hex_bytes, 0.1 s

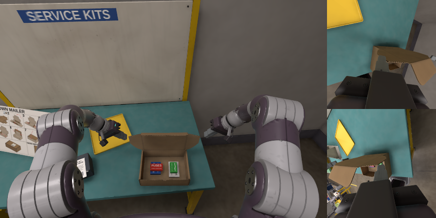R 219 654 485, -50 85 16, 86 51 0, 0. L -205 683 491, 54 82 17, 83 -55 0, 0. Base. Camera 893, 0 70 71, 100 0 0

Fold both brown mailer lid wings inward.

812813827800800800FFC800800800800800800FFF800800800
